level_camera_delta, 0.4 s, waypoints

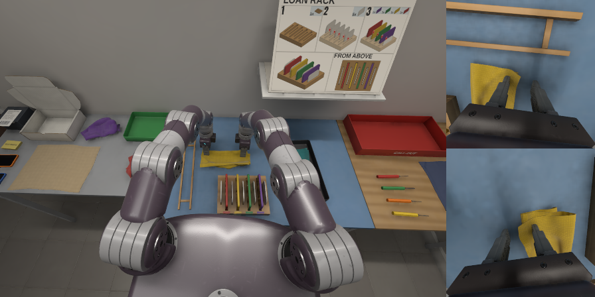R 103 861 538, -1 100 -7, -8 -7 -99, 47. L -82 860 548, -1 100 -6, 8 6 99, 44. Base. Head 5 57. Camera 1678, 0 84 54, 100 0 0

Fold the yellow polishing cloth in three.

R501507499 L500505500 B500500500 E501500
